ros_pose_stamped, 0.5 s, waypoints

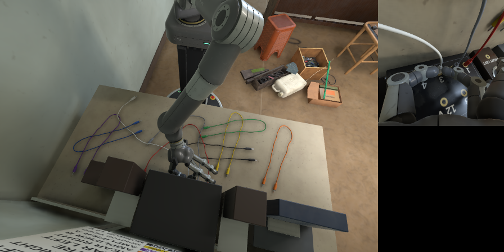R 693 123 47, 58 38 -72, -14 92 37, 5, tips 0 -17 157, 30 124 157, 0 11 161, -30 124 158. Base. Camera 817 158 863, -42 -10 -90, -22 98 0
pose: {position: {x: 0.6930, y: 0.1230, z: 0.0471}, orientation: {x: -0.005, y: 0.928, z: 0.201, w: 0.314}}
gripper: {position: 0.0048}
thumb: {thumb_x: 0.0000, thumb_y: -0.0171, thumb_z: 0.1575}
index: {index_x: 0.0303, index_y: 0.1236, index_z: 0.1570}
middle: {middle_x: 0.0000, middle_y: 0.0110, middle_z: 0.1613}
ring: {ring_x: -0.0303, ring_y: 0.1239, ring_z: 0.1577}
base: {forward: 0.0000, left: 0.0000, turn_left: 0.000}

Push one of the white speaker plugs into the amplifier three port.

pose: {position: {x: 0.6908, y: 0.1265, z: 0.0391}, orientation: {x: -0.013, y: 0.908, z: 0.207, w: 0.364}}
gripper: {position: 0.0153}
thumb: {thumb_x: 0.0000, thumb_y: -0.0200, thumb_z: 0.1576}
index: {index_x: 0.0303, index_y: 0.1246, index_z: 0.1569}
middle: {middle_x: 0.0000, middle_y: 0.0191, middle_z: 0.1608}
ring: {ring_x: -0.0303, ring_y: 0.1253, ring_z: 0.1574}
